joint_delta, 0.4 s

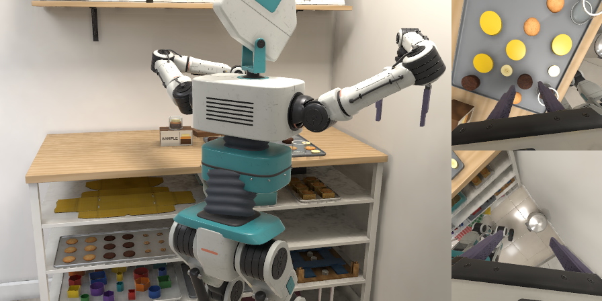R joints 2 119 19 108 124 -98 25, 340 -399 234, 0 0 -100, 0 -100 0, 128. L joints 124 57 -120 117 -74 81 39, 396 258 72, -1 -1 -100, -27 -96 1, 62. Torso joints 316. Base. Camera -1274 -777 560, 81 53 -27, 55 -84 1

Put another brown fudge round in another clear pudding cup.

L470500487498468473511500 B500500500
